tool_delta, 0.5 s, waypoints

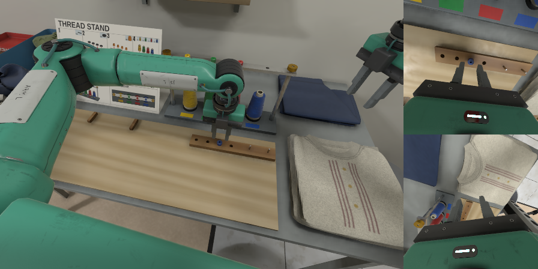R 380 282 357, 0 100 0, 29 0 -96, 42. L 66 468 389, 0 100 0, 98 0 -21, 30. Base. Head 15 50. Camera 537, 1 77 64, 100 -1 0

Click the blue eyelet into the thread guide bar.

L500500531 B500500500 E499500
